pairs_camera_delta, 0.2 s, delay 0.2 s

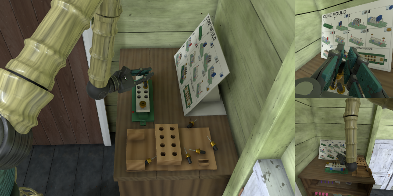R -2 -102 1230, 81 -28 51, 41 90 -15, 12. Base. Camera 1852, 0 -67 -74

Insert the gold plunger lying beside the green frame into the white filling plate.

position x=-20 y=+17 z=+17 rotation rx=-14.0 ry=+21.9 rz=-18.8 grip=-4 | base forward=+0 left=+0 turn_left=+0.0
